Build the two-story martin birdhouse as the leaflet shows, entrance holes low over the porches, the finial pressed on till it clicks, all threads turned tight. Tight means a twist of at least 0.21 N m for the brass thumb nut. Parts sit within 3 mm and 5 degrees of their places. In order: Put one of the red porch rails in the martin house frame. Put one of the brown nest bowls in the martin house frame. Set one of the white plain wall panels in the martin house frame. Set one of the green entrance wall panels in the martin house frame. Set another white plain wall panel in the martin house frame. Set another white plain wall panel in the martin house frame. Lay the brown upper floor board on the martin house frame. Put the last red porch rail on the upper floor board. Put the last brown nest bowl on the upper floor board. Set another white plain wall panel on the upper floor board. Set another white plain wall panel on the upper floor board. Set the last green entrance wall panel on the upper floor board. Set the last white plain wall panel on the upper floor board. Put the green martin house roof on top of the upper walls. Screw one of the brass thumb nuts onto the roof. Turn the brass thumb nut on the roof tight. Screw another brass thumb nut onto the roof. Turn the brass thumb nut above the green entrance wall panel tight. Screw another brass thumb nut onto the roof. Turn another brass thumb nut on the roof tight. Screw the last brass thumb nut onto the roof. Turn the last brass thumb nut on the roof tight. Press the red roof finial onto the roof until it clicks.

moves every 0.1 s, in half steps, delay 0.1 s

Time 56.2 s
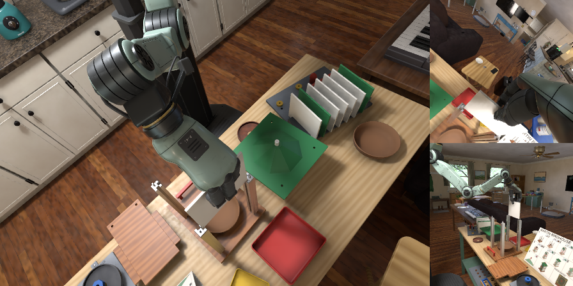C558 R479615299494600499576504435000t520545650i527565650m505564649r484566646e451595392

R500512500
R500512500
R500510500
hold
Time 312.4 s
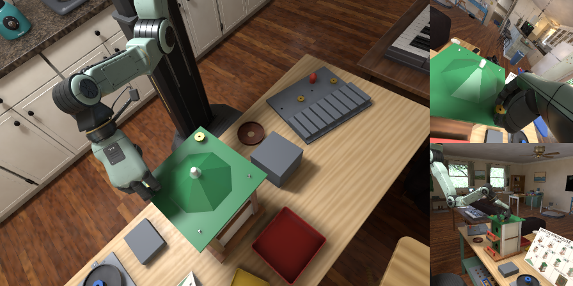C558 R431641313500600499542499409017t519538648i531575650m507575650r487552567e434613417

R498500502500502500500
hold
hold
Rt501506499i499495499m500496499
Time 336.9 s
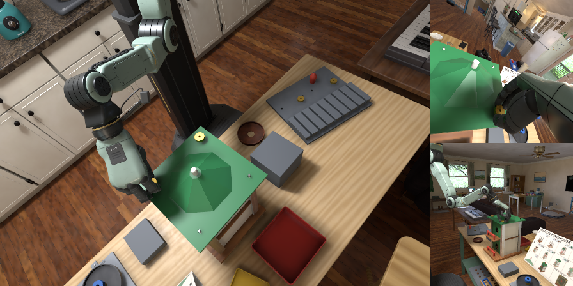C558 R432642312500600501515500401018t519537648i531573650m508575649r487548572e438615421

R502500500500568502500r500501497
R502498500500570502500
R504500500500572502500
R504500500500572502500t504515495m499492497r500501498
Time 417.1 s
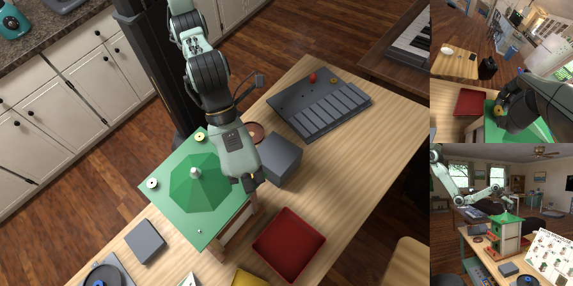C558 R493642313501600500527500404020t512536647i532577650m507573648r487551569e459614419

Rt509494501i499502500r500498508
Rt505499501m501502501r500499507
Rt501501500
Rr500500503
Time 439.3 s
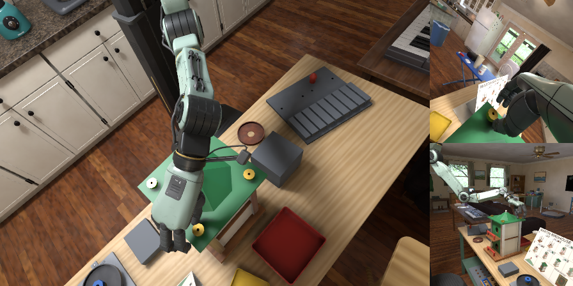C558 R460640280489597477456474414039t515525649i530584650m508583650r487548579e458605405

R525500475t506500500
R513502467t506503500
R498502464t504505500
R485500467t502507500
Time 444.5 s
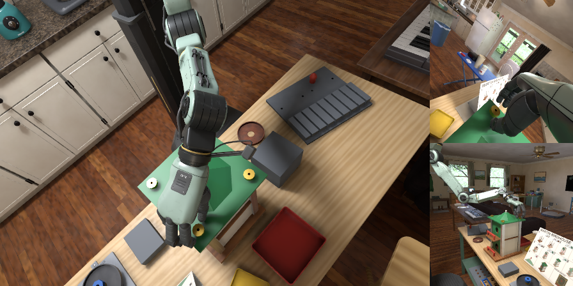C558 R461640283489597477456474414038t521527649i530584650m508583650r487548579e459607407

hold
hold
hold
hold
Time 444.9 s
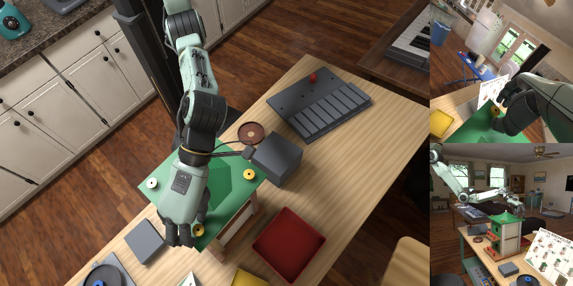C558 R461640283489597477456474414036t520528649i530584650m508583650r487548579e459607407

hold
hold
hold
R500500494
R502500490
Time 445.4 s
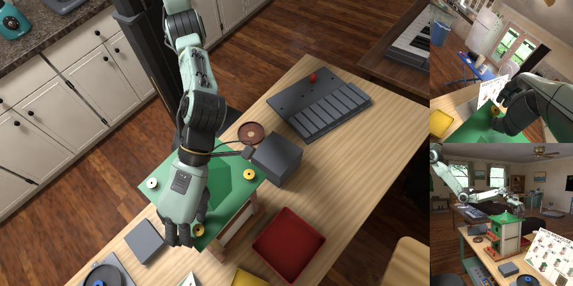C558 R461640283489597477456474414036t520528649i530584650m508583650r487548579e459606407

R505500488
R509498486
R513498481
R515500475t501503499
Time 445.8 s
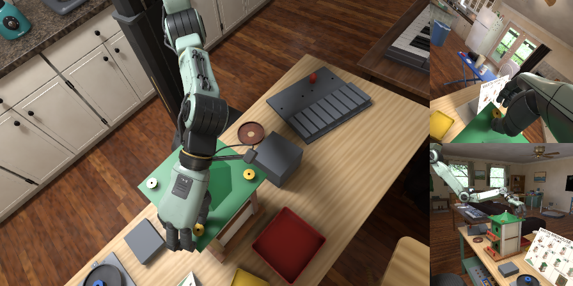C558 R462640280489597477456475414038t519526649i530584650m508583650r487548579e460605405

R509500468t502505499
R498502462t503508499
R482500465t502510499
R471498473t499510499
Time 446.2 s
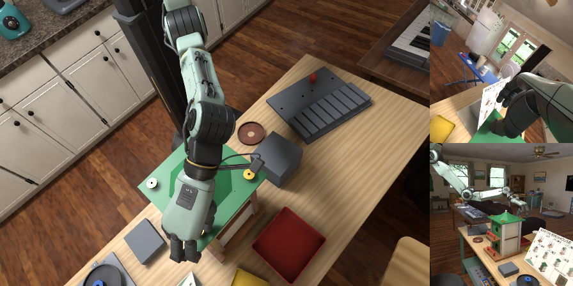C558 R464640273489597477456475414040t522525649i530584650m508583650r487548579e461599397

R465496486t497507499
R466496500t497503499
R475496513t499498500
R481502523t500496501
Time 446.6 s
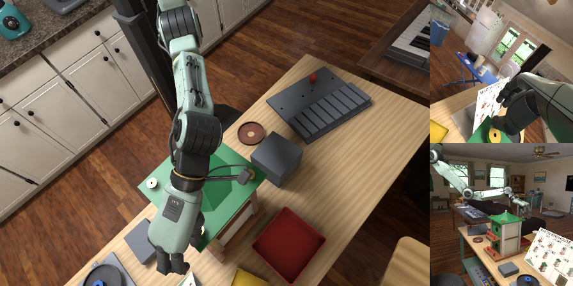C558 R458639271489597477456475414031t520533648i530584650m508583650r487548579e459598396

R491506530
R502504534t500496501
R515504533
R527504527t501493501
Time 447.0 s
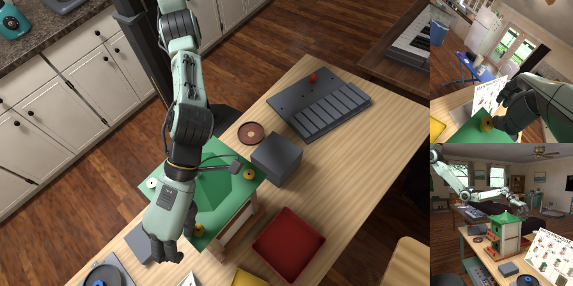C558 R455639277489597477456474414031t519533648i530584650m508583650r487548579e457604404

R535504514t501492501
R538502500
R533500487t505497500
R523500475t506500500
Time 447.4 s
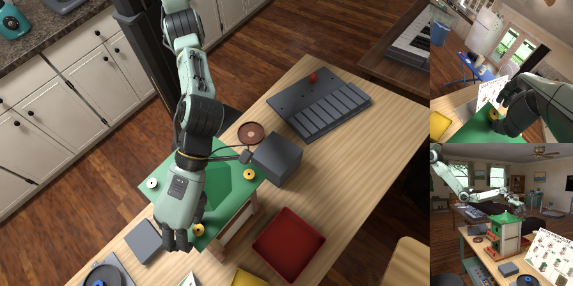C558 R461640280489597477456474414039t515525649i530584650m508583650r487548579e459605405

R511500467t506503500
R500502464t506506500
R486500465t504509499
R475500471t501510499
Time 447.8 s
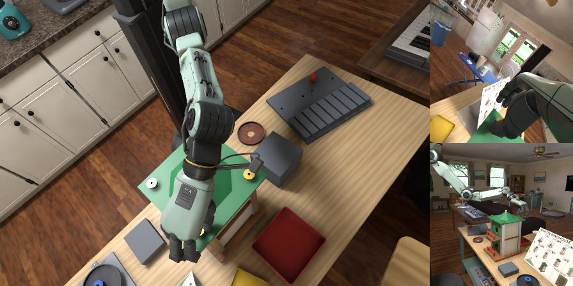C558 R464640275489597477456475414044t522520649i530584650m508583650r487548579e461600399

R467496481t498510499
R466496498t496506499
R473496513t496503500
R479500523t497499500
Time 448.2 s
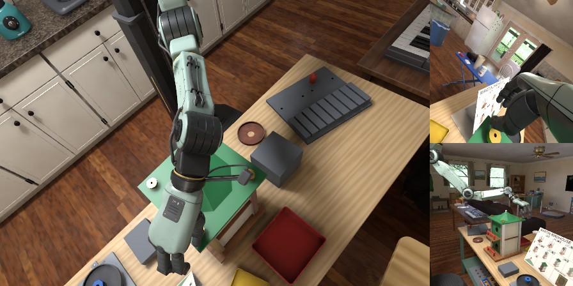C558 R458639270489597477456475414033t523532648i530584650m508583650r487548579e459598396

R491504530t498497501
R503504532
R515504529t500496501
R525504527t500494501
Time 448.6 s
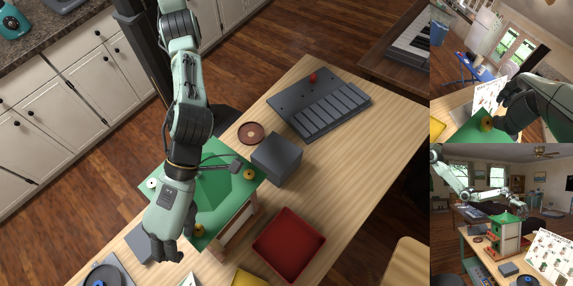C558 R455639276489597477456474414031t519534648i530584650m508583650r487548579e457603402

R535502516t501492501
R538502502t503492501
R535502486t505495500
R525502475t506499500
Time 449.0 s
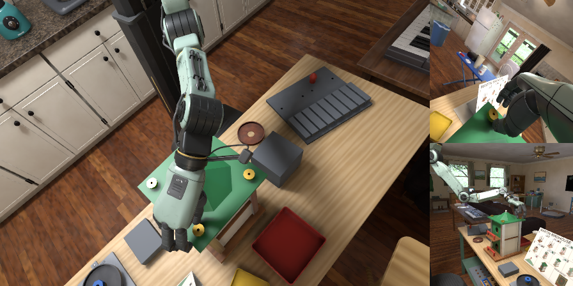C558 R462640280489597477456474414040t516524649i530584650m508583650r487548579e460604404

R510502466t505502500
R498500464t504505500
R485500467t504508500
R475498471t500509499
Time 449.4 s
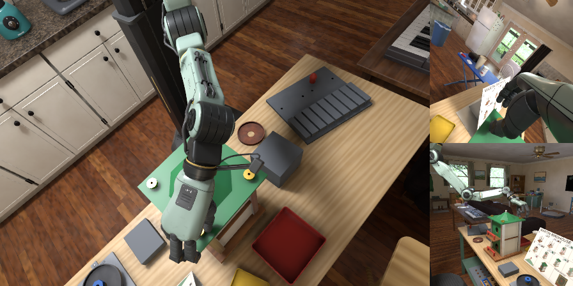C558 R464640274489597478456475414043t523521649i530584650m508583650r487548579e461599398

R467496483t498509499
R464496498t496506499
R473498513t496503499
R479500523t497499500
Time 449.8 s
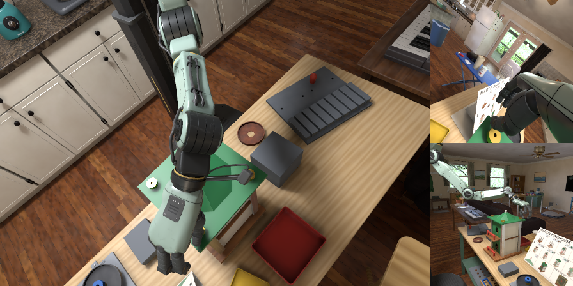C558 R457639271489597477456475414033t522531648i530584650m508583650r487548579e458599397

R491504530t498497501
R503504532t499497501
R515504531
R523504531t501494501
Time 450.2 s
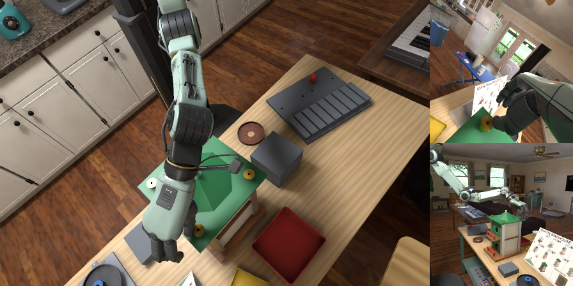C558 R456639277489597477456474414031t518533648i530584650m508583650r487548579e457604404

R527502527t502493501
R529502521t503494501
R519500511t502498500
Rt500501500
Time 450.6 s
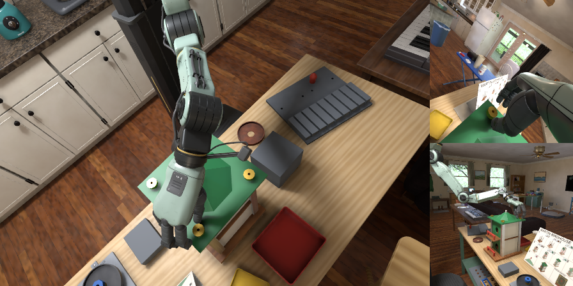C558 R461640283489597477456474414038t520527649i530584650m508583650r487548579e459607407

hold
hold
hold
hold
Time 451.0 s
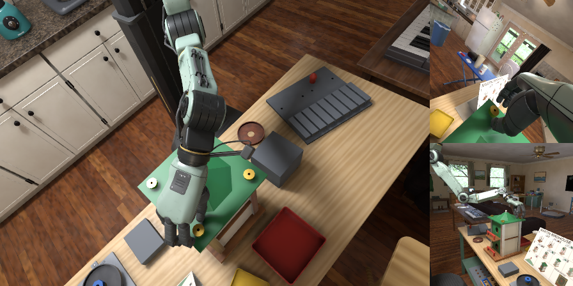C558 R461640283489597477456474414036t520528649i530584650m508583650r487548579e459607407

hold
hold
hold
hold
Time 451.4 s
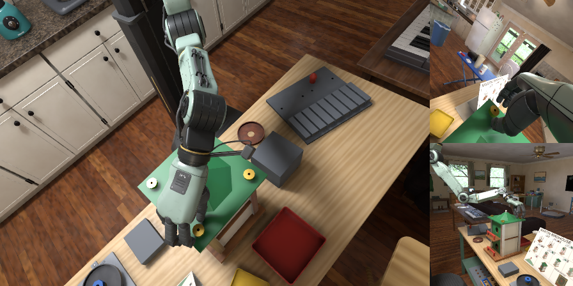C558 R461640283489597477456474414036t520528649i530584650m508583650r487548579e459607407

R500500500502492500500t500503500i500498500m501498500
R500500498504480500500t500505499m500498499
R500502496506464498500t501514497i500493499m500494498r500500498
R500504494508452498500t500502500i500499500m500499500r500500501
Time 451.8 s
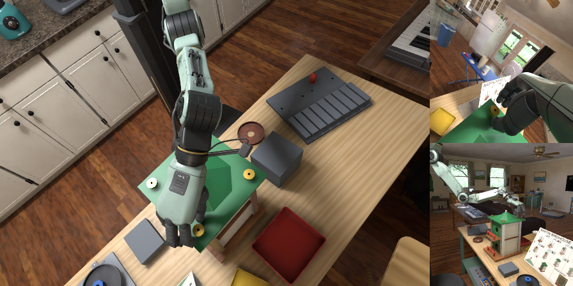C558 R461640282491597478466476409031t520532649i530582650m508581650r487548579e456607407

R498502494510446498500t499498501r500500501
R500500492510444498500t499495501i500502500
R502502494510444498500
R504502496510442500500t500499500
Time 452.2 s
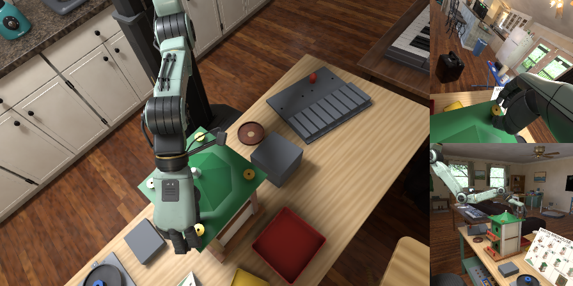C558 R462641282499599484505484401030t519532649i530581650m508581650r487548580e449605404

R504500496512440501500
R504502498512438501500
R504502498510440504500
R504500500510442504500
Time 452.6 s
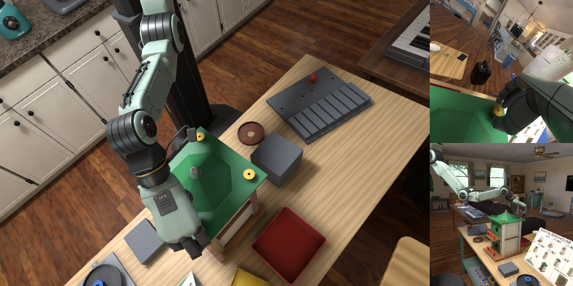C558 R463642281502600493548493413030t520531649i530581650m508581650r487548580e444596393

R504502502510446504500
R502500502506458504500
R502500502504470504500
R502500502502484502500
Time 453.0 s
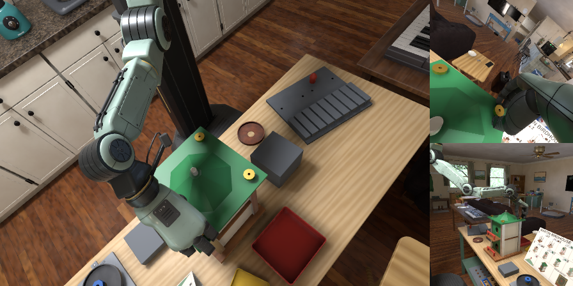C558 R463642282500600499576499435030t520531649i530581650m508581650r487548580e441584383

hold
hold
R500498500502504498500t500502500m500498500
R500498500502508498500t500506500i500496500m500495500
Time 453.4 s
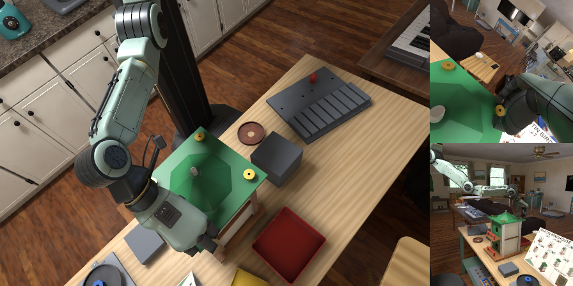C558 R463642282500600500579500438030t519531649i530581650m508581650r487548580e441583382

R500500500500514498500m500495500
R502500502500524500500t500505500i500496500m500495500
R502500502500542500500t500500499i500496500m500496500
R502500500500556500500i500496500m500499499
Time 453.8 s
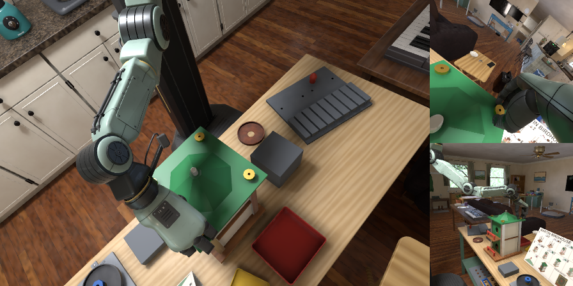C558 R463642282501600500568500427022t519535649i530577650m508575650r487548580e443590387

R502502500500562502500t501503499i500499500m500499499
R500502500500564502500t501510498m500496498r500500499
R500500500500564502500t502516497i499496499m500492498r500500496
R500500500500564502500t502520495i499493498m499490497
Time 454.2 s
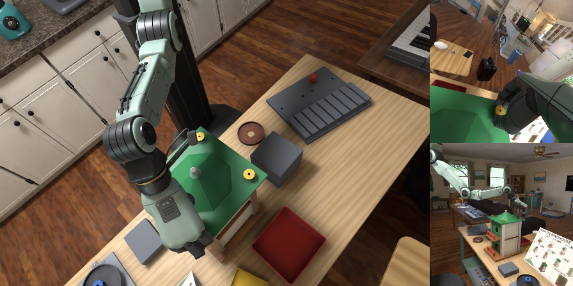C558 R463642282501600501528500404020t519536648i531575650m508575650r487548579e448598395

R502500500500564502500t503518495m499490496r500500496
R502500500500564502500i499492497r500500497
R502500500500564502500r500500497
R502500500500566502500r500500497
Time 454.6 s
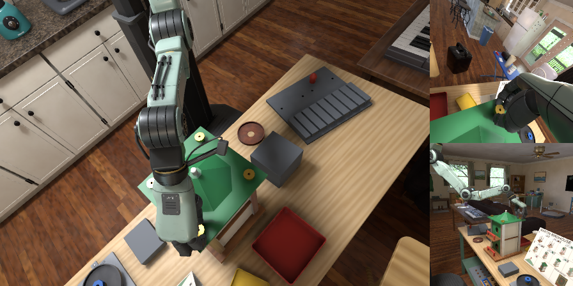C558 R463642282501600501480501402017t519538648i531574649m508574650r487549574e455598396

R502500500500568502500r500501497
R502500500500568502500
R502500498500566502500t502517495m500491497r500501497
R502500498500560502500
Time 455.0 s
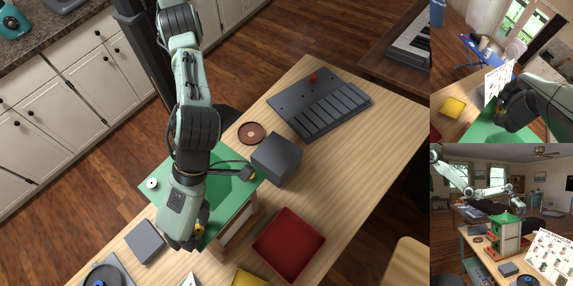C558 R463642282501600500439501421017t519538648i531574649m508574649r487549571e461594393

R502498500502554502500
R502500500502546502500r500501498
R500500498500536502500
R500498500500524502500
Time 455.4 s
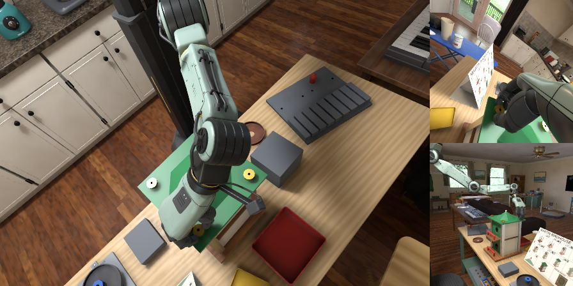C558 R464642282501600500411501454017t518538648i531574649m508574650r487550568e468579382

hold
Rt503514496i498494498m500492497r500501500
Rt502512497i499495499m500493497
R500500500500502500500
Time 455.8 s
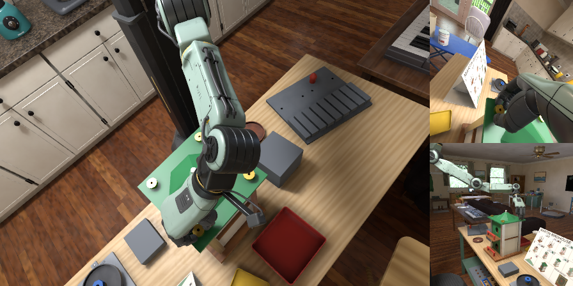C558 R464642282500600500408500461017t518538648i531574649m508574650r487551568e468576381

Rt502512497
hold
Rt501508498i499496499m500496498
R500500500500498500500t500502500i500499500m500499500
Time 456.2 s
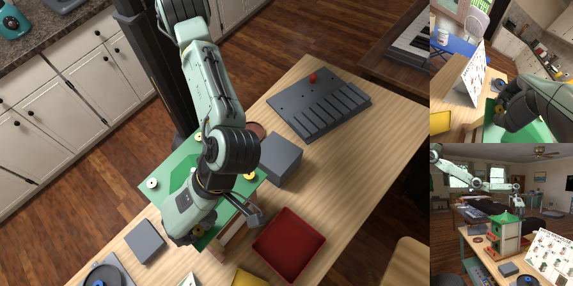C558 R463642282500600500408500462018t518538649i531574650m508574650r487552568e468575380

R500500500500494500500t500499500i500501500m500501500
R500500500500488500500
R500502500500478500500t500499500i500501500m500501500
R500500500500464500500i500501500m500501500
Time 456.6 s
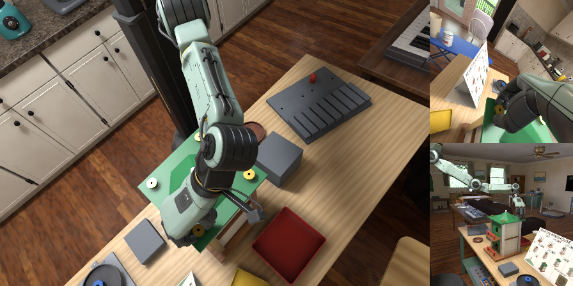C558 R463642282500600500412500453021t518535649i531576650m508576650r487552568e467580383

R500500500500454500500t500497500i500504500m500504500
R500500500500444500500t500495499i500505500m500506499r500498504
R500500500500436498500t501495499i500503500r500499506
R498500502498432498500t501498500m500502500r500499506
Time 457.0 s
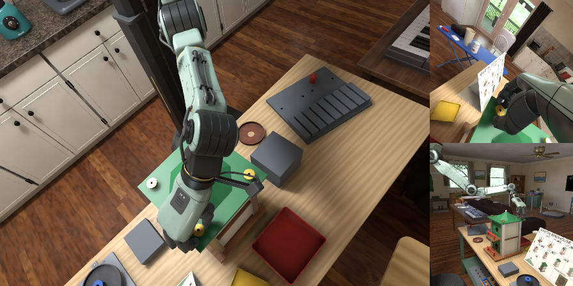C558 R464642282500600501434500425029t518532648i531580650m508581650r487550570e463590390

R498500502498434498500r500499507
R500502500500434498500m500499500r500499506
R500500500500436498500t500501500r500499505
R498500500498438498500
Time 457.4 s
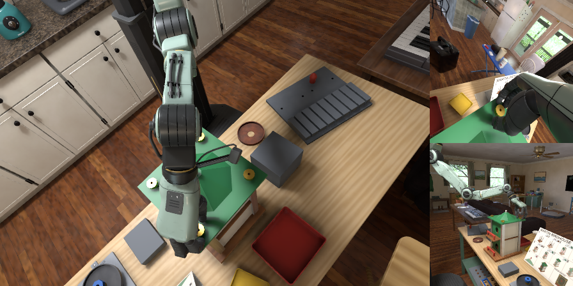C558 R464642282500600500485500401031t519531649i531580650m508581650r487549579e454599396

R498502500500438498500
R500500500500438498500
R500498500500436498500
R498500500502436498500
